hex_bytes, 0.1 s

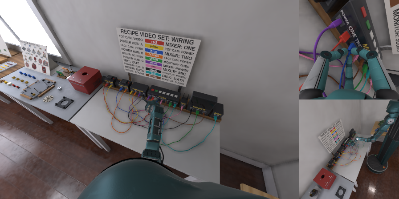R 55 704 564, 32 53 78, 90 -43 -9, 11, tips 0 -14 152, 13 7 152, -12 7 152. Base. Head -18 50. Camera 773, 0 76 65, 100 0 0

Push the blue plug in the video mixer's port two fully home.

8147FB801800800800FFF80087E7BE76F7AD79A8917AD799800800800800800
